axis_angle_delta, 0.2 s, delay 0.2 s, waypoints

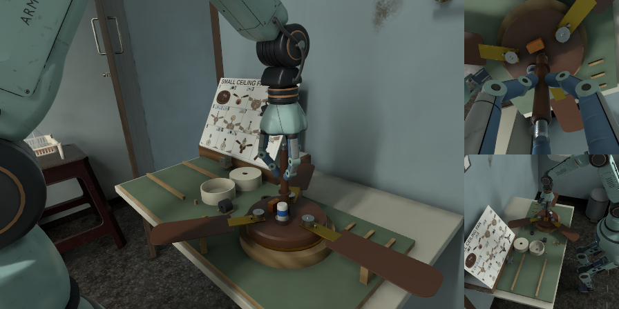R 424 -117 941, -1 0 -100, 41 -91 -1, 12, tips 0 -14 147, 13 6 147, -12 8 146. Base. Camera -77 -395 1198, 72 60 -35, 62 -78 -8

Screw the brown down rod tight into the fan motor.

position: -0.2 -0.1 0.0; rotation: 0.00 0.00 1.00 14.9; gripper: 2.2; thumb: 0.0 -0.5 0.0; index: 0.4 0.3 0.0; middle: -0.4 0.3 0.0
base: 0.0 0.0 0.0
